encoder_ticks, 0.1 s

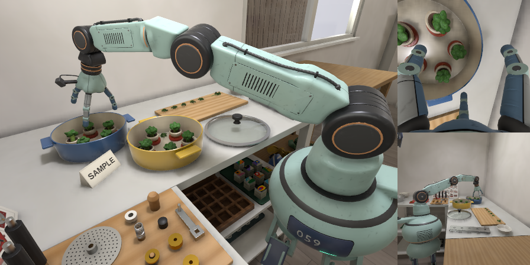R joints 81 61 29 12 68 55, 117 -769 107, 7 -34 -94, -73 -65 19, 142, tips 0 -82 147, 71 41 147, -71 41 147. Torso joints 154. Base. Camera 481 -28 395, -71 -52 -48, -57 82 -4
2974,2740,2381,2188,2820,2671,142,0,-82,147,71,41,147,-71,41,147,154,0,0,2048

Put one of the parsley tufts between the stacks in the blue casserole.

2974,2740,2382,2188,2820,2671,142,0,-81,147,70,41,147,-70,40,147,154,0,0,2048
